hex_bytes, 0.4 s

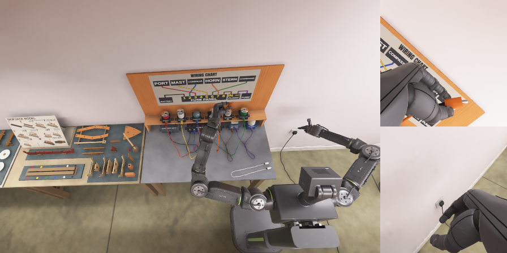R 748 1356 740, -48 77 42, 87 34 36, 12, tips 12 22 105, 13 57 105, 6 37 62, -8 33 55, -18 33 50. L 145 852 613, 88 5 48, 48 0 -88, 3, tips 9 -27 105, 14 -46 106, 5 -38 52, -8 -36 47, -18 -36 43. Base. Camera 1538, -6 87 50, 100 6 0

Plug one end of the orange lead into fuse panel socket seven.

8007FC800800800800DA68008008008008008008008008008008008008008008003577166F38D77177D8FFF81A7E47EB8088117F7800800800800800800800800800800800800
